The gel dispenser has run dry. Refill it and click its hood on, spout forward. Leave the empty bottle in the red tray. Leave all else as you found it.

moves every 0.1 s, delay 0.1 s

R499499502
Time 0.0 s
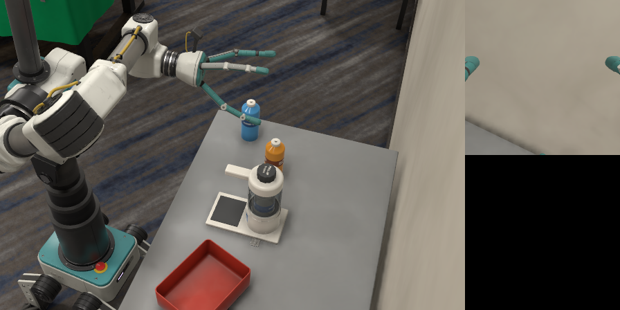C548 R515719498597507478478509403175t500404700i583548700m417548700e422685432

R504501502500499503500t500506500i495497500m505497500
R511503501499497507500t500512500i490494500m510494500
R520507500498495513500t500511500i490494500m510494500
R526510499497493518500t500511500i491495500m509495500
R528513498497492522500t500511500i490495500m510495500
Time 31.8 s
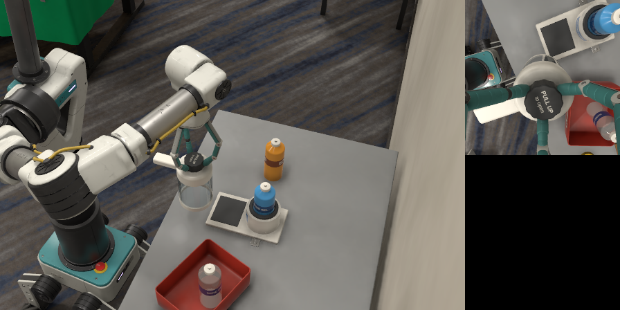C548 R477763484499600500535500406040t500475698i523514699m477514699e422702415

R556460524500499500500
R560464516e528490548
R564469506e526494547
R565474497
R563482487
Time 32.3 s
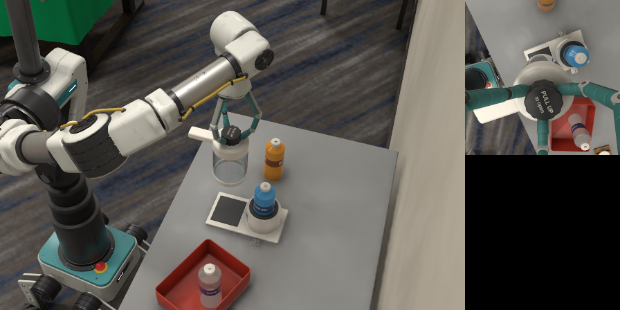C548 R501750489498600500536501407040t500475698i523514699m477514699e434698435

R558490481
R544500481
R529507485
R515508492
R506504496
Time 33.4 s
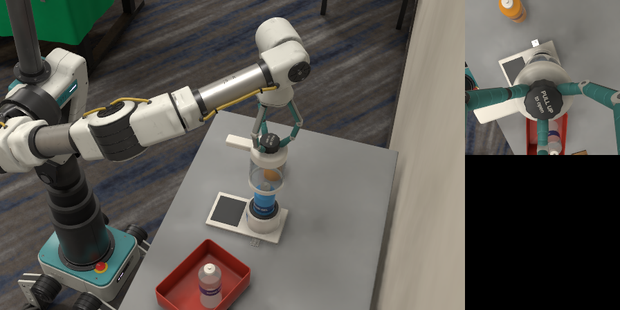C548 R519751481500600500536500407040t500475698i523514699m477514699e441703444

R498539505499499499500t500531489m543476480
R499547503
R499549502
R498546502
R498537502
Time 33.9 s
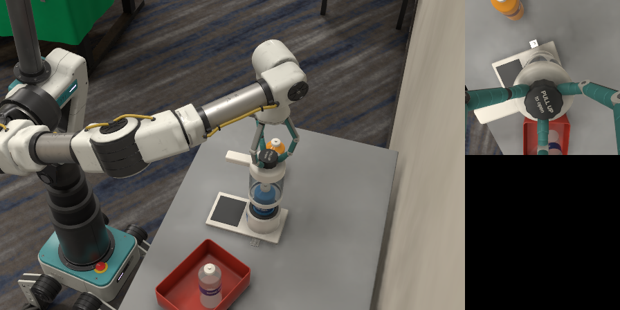C548 R519769482501600499537499407040t500475698i523514699m477514699e442710437

R499528502
R499520502e503508498
R499515501
R499509501
Rt500530489m542476480
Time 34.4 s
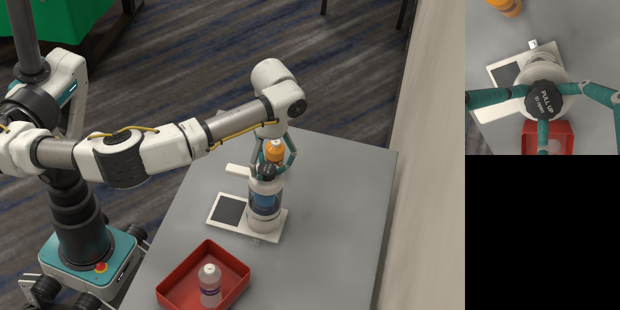C548 R519778482501600499537499407040t500475698i523514699m477514699e443713435

hold
hold
R499506502
R500513502t500531489i457474479m543476479
R500518502
R500522501
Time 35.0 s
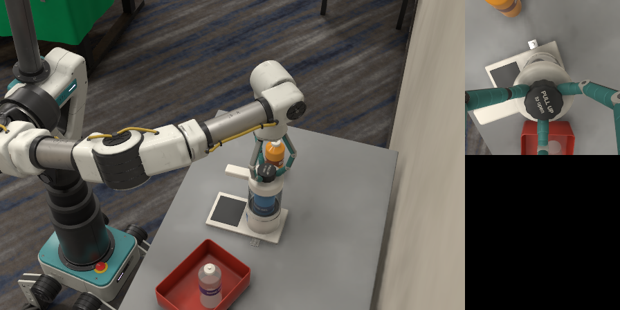C548 R519779482501600499537499407040t500475698i523514698m477514698e443714435

R500522501t500534487i456474479m543474479
R501519501t500534487i455473478m545472479
R501512501
R501504501t500534487i454472477m545472478
R501500501
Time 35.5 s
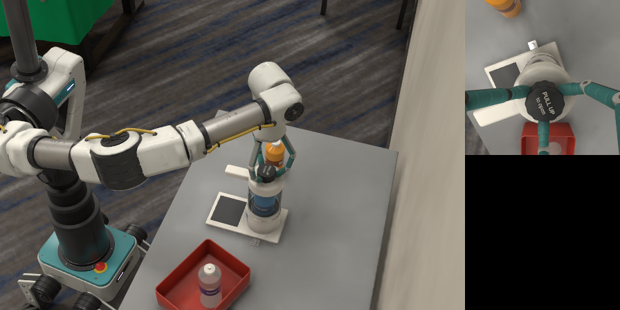C548 R518780482502600499536499407040t500477697i524515698m477515698e443714435

R500498501
R500498501
hold
hold
hold
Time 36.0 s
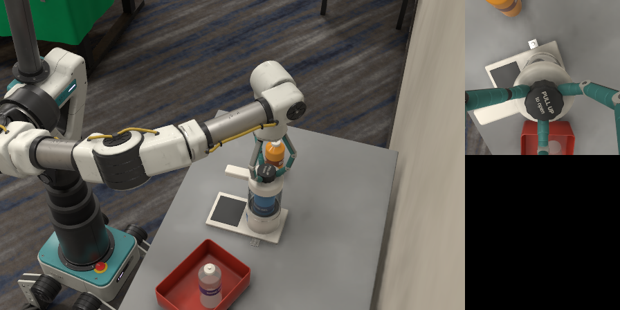C548 R519779482501600499537499407040t500476697i523515698m477515698e443714435

Rt500518495i476485492m525485492
R500500501t500501500i500500501m500500501
Rt500499500i501500500m499500500
Rt500499500i501501500m499501500
Rt500499499i501501499m499501499
Rt500498500i502501500
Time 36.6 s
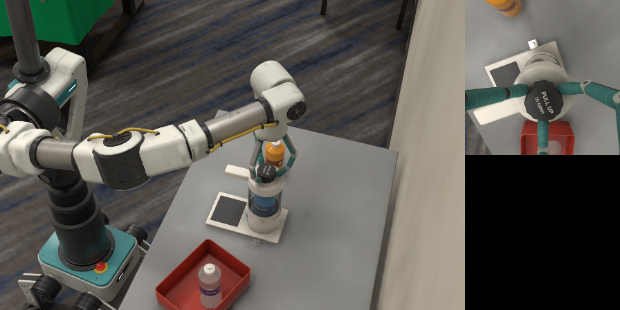C548 R519779482501600499537499407045t500473698i525516699m474516699e443714435

Rt500490501i508504500m492504500
Rt500483502i513506501m488506501
Rt500481501i515508501m484508501
Rt500482501i515508501m485508501
Rt500484500i515508500m486508500
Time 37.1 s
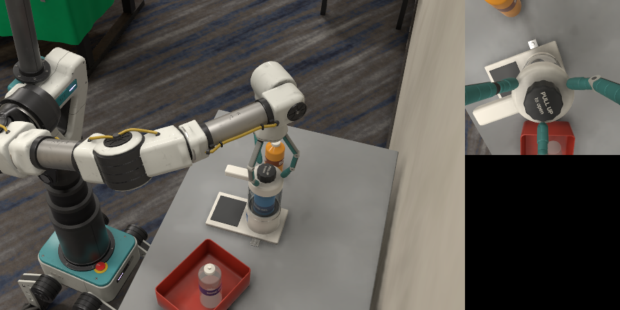C548 R519779482501600499537499407083t500452699i541524700m459524699e443714435

Rt500490500m491505500
hold
hold
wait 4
R499493502
R499482502
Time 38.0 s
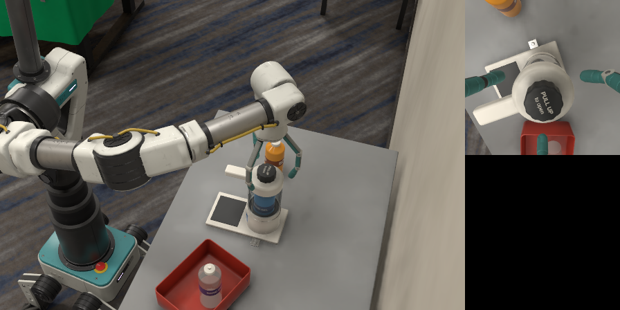C548 R519779482501600499537499407109t500439699i553531699m448530700e443714435

R496469502500500498500
R491458501500500494500
R482455500500501488500
R471458499501500483500
R460465499501500479500e453473452
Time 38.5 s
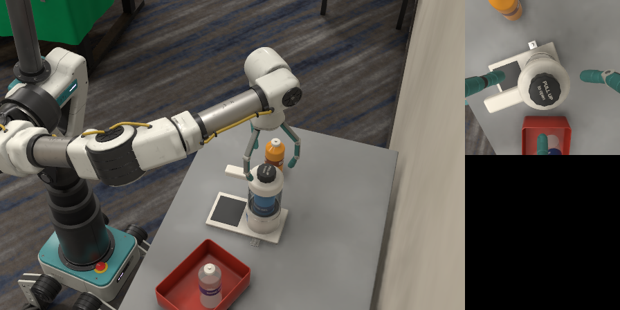C548 R516766482508600499536496407109t500439699i553531699m448530700e436705430

R452473499501500477500
R447480499501500477500
R446486500502500479500
R452491500502500482500
R461495501501500486500
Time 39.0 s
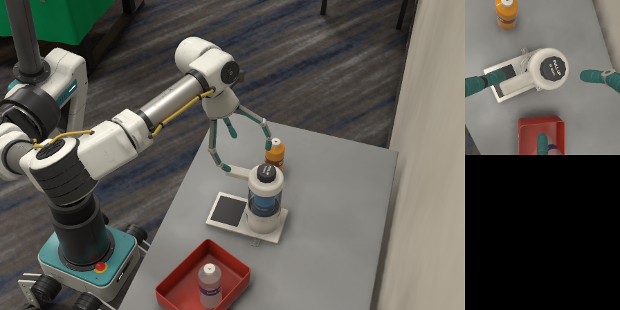C548 R499757481539592500533486407109t500439699i553531699m448530700e415698411

R473497501501500491500
hold
hold
hold
hold
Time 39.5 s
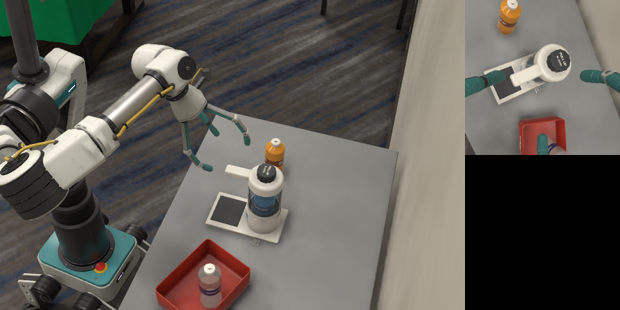C548 R492755481548588501531483406109t500439699i553531699m448530700e408698407

hold
hold
hold
hold
R499499502
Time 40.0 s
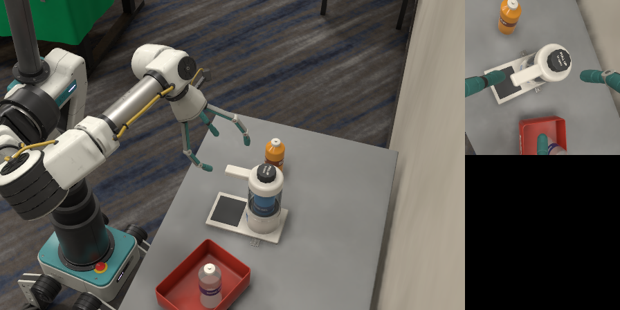C548 R492755481548588501531484406109t500439699i553531699m448530700e409698407

hold
hold
hold
hold
hold
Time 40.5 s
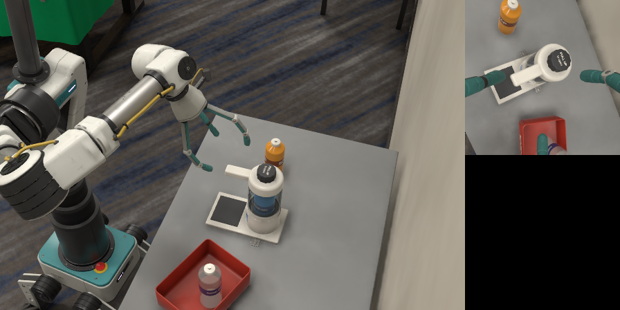C548 R492755481548588501531484406109t500439699i553531699m448530700e409698407

done
